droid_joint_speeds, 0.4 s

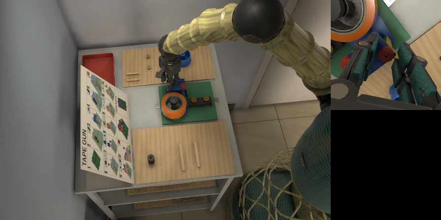R joints 139 -4 -30 116 41 -35 90, 623 -439 110, 1 0 -100, 56 -83 0, 33. Torso joints 662. Base. Camera 682 320 1286, -2 -46 -89, -100 7 -1

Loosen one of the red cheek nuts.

[-0.01, -0.01, -0.01, 0.00, 0.02, -0.02, 0.06, 0.70, 0.000, 0.000, 0.000, 0.000]
